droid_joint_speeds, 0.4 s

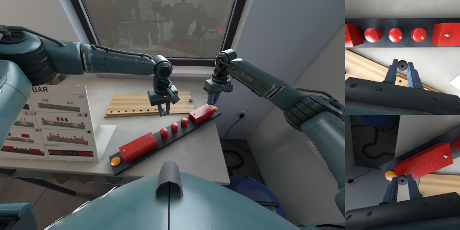R joints 75 31 -66 72 -108 101 -163, 567 -214 97, 0 0 -100, -33 94 0, 23. L joints 105 14 -112 85 106 -73 85, 485 29 104, 1 0 -100, -32 95 0, 23. Torso joints 345. Base. Head -1 46. Camera 110 -2 474, 70 -1 -72, -2 -100 0

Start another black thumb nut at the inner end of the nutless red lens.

[-0.01, 0.00, 0.00, 0.00, 0.00, -0.01, 0.00, 0.85, 0.33, 0.34, -0.21, 0.85, -0.01, 0.23, 2.10, 0.85, 0.003, 0.000, 0.000, 0.000, 0.00, 0.00]
